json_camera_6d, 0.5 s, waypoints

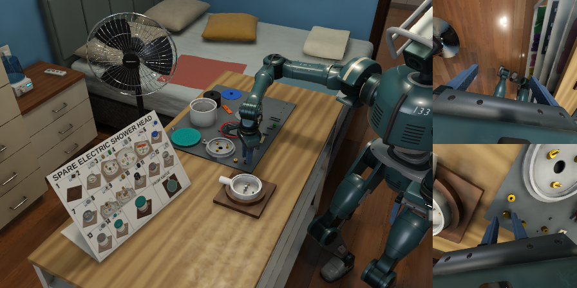R 115 50 1503, 0 79 61, -30 -58 75, 28. L 493 212 973, 0 79 61, -76 -39 51, 110. Base. Camera 1802, 0 -79 -61
{"right": {"position": [0.115, 0.050, 1.503], "rotation": [-0.953, 0.186, -0.239, -0.303, -0.585, 0.752], "gripper": 0.028}, "left": {"position": [0.493, 0.212, 0.973], "rotation": [-0.646, 0.466, -0.605, -0.764, -0.394, 0.511], "gripper": 0.110}, "base": [0.000, 0.000, 0.000]}

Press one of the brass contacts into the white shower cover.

{"right": {"position": [0.113, 0.061, 1.516], "rotation": [-0.953, 0.192, -0.234, -0.303, -0.583, 0.754], "gripper": 0.028}, "left": {"position": [0.492, 0.212, 0.974], "rotation": [-0.646, 0.466, -0.605, -0.764, -0.394, 0.511], "gripper": 0.110}, "base": [0.000, 0.000, 0.000]}
